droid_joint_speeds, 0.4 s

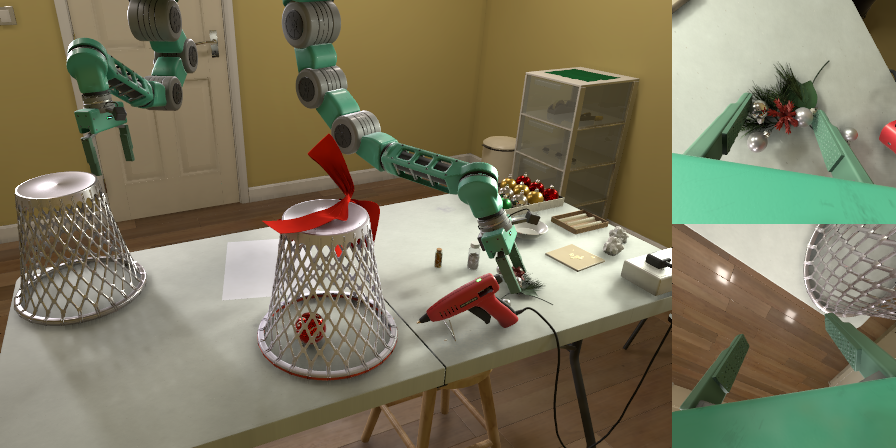R joints -10 -44 90 73 113 161 -145, 375 -153 233, 1 7 -100, 100 -7 1, 104. L joints 61 12 28 50 148 75 3, 282 821 18, 6 46 -88, 99 -13 0, 80. Torso joints 447. Base. Camera 1401 744 665, -86 -27 -43, -30 95 -1

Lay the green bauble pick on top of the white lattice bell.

[0.00, 0.00, 0.00, 0.00, 0.00, 0.00, 0.00, 0.00, 0.00, -0.04, 0.06, 0.05, -0.02, 0.08, -0.04, 0.35, 0.000, 0.000, 0.000, 0.000]
